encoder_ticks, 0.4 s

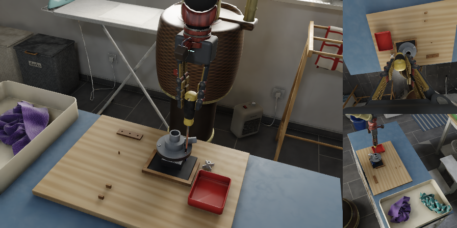R joints -20 22 26 84 0 47 -160, 615 210 285, 1 0 -100, 0 -100 0, 31. Torso joints 413. Camera 1292 458 759, -74 -33 -59, -44 90 4
1824,2297,2342,3007,2048,2582,224,31,413

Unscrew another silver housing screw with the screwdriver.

1825,2296,2346,3011,2046,2574,151,0,413
